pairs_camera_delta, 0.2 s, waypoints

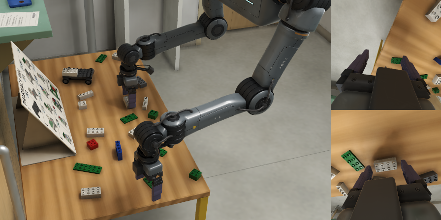R -149 -48 1919, -3 79 62, -32 -59 74, 84. L -55 239 1475, -3 79 62, -51 -54 66, 94. Base. Camera 1183, 3 -79 -62

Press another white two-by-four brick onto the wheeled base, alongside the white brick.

R: position x=+0 y=+8 z=+6 | L: position x=+0 y=+0 z=+0 | base forward=+0 left=+0 turn_left=+0.0
